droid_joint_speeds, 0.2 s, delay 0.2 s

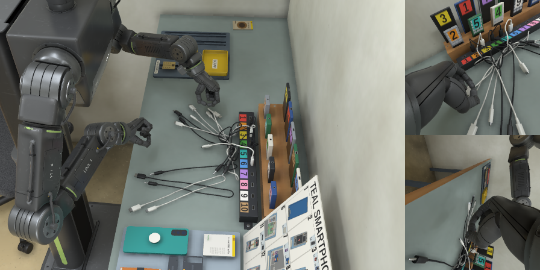R joints -7 42 -69 139 -20 -44 -30, 237 1 66, 74 10 -67, -14 99 0, 0, tips 14 33 90, 16 42 91, 5 37 57, -8 35 50, -18 33 46. L joints -14 33 -8 127 32 -67 33, 385 186 54, -9 -35 -93, -100 2 9, 0, tips 14 -32 90, 16 -46 91, 6 -37 61, -8 -34 54, -18 -33 48. Torso joints 794. Base. Camera 492 -991 1109, -7 70 -71, 99 11 0

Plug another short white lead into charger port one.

[0.00, 0.00, 0.00, 0.00, 0.00, 0.00, 0.00, 1.00, 0.000, 0.000, 0.000, 0.000, 0.000, 0.000, 0.000, 0.000, 0.000, 0.000, 0.000, 0.000, 0.000, 0.000, 0.000, -0.06, -0.39, 0.03, 0.03, -0.68, -0.16, 0.50, 0.99, 0.000, 0.007, 0.000, -0.001, -0.006, 0.000, 0.000, 0.000, 0.000, 0.000, 0.000, 0.000, 0.000, 0.000, 0.000, 0.000, 0.000, 0.000, 0.00]
